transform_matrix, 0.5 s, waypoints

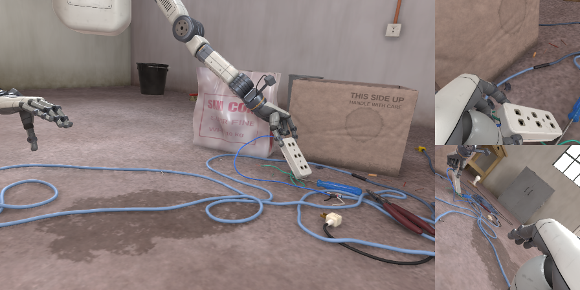R 422 -61 121, 29 53 -80, 28 75 60, 96, tips 15 -12 123, 21 106 124, 4 106 125, -13 107 122, -28 104 102. L 404 599 102, 43 22 -87, 38 -93 -4, 23, tips 15 -25 124, 17 -81 126, 6 -45 63, -10 -43 56, -22 -42 51. Camera 1246 157 329, -93 25 -26, 24 97 7
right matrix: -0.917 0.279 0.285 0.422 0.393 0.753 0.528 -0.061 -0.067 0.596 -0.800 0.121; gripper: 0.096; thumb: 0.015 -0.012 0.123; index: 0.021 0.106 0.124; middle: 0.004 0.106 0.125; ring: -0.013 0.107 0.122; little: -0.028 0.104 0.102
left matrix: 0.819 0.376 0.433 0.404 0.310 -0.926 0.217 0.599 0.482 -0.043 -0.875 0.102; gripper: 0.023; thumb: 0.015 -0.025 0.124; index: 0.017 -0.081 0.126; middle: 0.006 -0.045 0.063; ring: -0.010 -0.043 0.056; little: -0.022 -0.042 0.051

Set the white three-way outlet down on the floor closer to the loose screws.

left matrix: 0.744 0.387 0.545 0.411 0.295 -0.922 0.252 0.591 0.599 -0.027 -0.800 0.096; gripper: 0.008; thumb: 0.020 -0.060 0.109; index: 0.020 -0.042 0.114; little: -0.021 -0.042 0.051
